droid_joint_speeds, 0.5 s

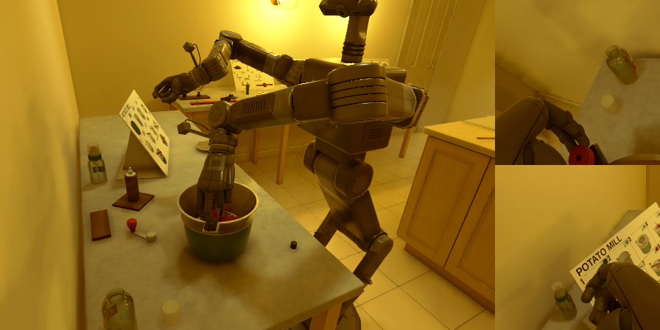R joints 120 57 -118 123 -137 86 -17, 527 -296 332, 74 20 -64, 25 -97 0, 27, tips 16 17 106, 16 76 107, 6 44 74, -10 40 66, -22 39 60. L joints 105 24 -116 96 -109 91 -55, 515 166 182, -1 1 -100, -59 -81 0, 21, tips 16 -28 124, 24 -63 125, 7 -65 125, -10 -43 56, -22 -42 51. Torso joints 378. Base. Camera 722 721 584, -43 -80 -43, -89 45 5

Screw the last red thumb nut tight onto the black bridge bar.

[0.00, 0.00, 0.00, 0.00, 0.00, 0.00, 0.00, 0.71, 0.000, 0.000, 0.000, 0.000, 0.000, 0.000, 0.000, 0.000, 0.000, 0.000, 0.000, 0.000, 0.000, 0.000, 0.000, -0.02, -0.01, -0.01, -0.02, -0.02, -0.02, 0.00, 0.94, -0.001, 0.013, 0.008, 0.002, -0.004, 0.002, -0.001, -0.005, 0.003, 0.000, 0.000, 0.000, 0.000, 0.000, 0.000, 0.000, 0.000, 0.000, 0.000]
